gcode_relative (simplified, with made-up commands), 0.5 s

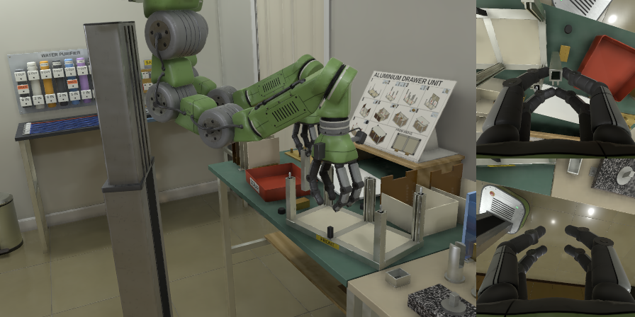R 407 -452 235, 0 0 -100, 54 -84 0, 29, tips 18 -23 147, 18 23 147, -18 23 147, -18 -23 146. L 445 19 203, 0 0 -100, -54 84 0, 14, tips 18 14 147, 18 -15 146, -18 -6 143, -18 6 143. Base. Camera 183 -1319 621, 3 95 -30, 100 -5 -6

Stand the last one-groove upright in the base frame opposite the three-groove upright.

T1 G91 G1 X0.1 Y-1.3 Z-0.6 A0.0 B0.0 C0.0 S29.9
T2 G91 G1 X0.1 Y-1.3 Z0.0 A0.1 B0.0 C0.0 S0.0
M100 (base) 6.3 -119.4 -0.1
